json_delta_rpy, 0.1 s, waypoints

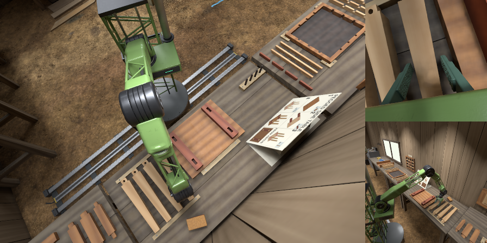R 818 3 18, -46 -18 -87, -37 93 0, 65. Base. Camera 993 157 1157, -39 -2 -92, 25 96 -13

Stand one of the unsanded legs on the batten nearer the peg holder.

{"arm": {"position": {"x": -2.1, "y": -0.6, "z": -4.0}, "rotation": {"roll": 0.4, "pitch": 0.3, "yaw": 0.0}}, "base": {"forward": 0.0, "left": 0.1, "turn_left": 0.0}}
